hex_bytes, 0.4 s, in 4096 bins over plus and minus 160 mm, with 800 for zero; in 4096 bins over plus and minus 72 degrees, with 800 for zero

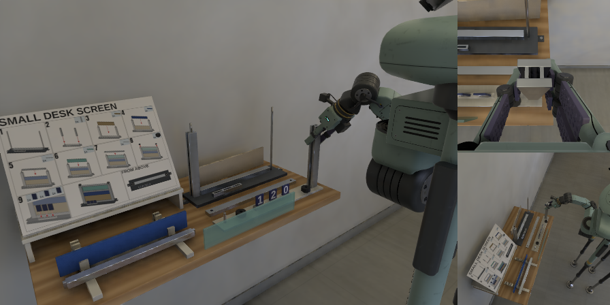R 272 330 1017, -39 74 55, 81 -1 58, 28. Base. Camera 1310, -1 34 94, 100 3 0

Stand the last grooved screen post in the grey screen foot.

81A8017E3800800800FFD800800800
